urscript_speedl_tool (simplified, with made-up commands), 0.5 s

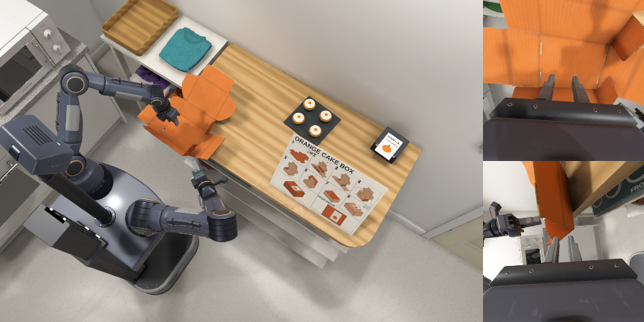R -211 1611 643, -39 32 87, 24 94 -24, 16. L -318 1577 844, 16 99 0, 82 -13 -56, 33. Base. Camera 1671, 0 93 38, 100 0 0

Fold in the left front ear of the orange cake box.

right: speedl(in_tool([-0.018, -0.086, 0.025, -0.33, -0.77, -1.11]), a=5)
right: rq_move(25)
left: speedl(in_tool([-0.176, -0.180, -0.057, -0.74, -0.02, -0.18]), a=5)
left: rq_move(255)
set_base([0.000, 0.000, 0.000])
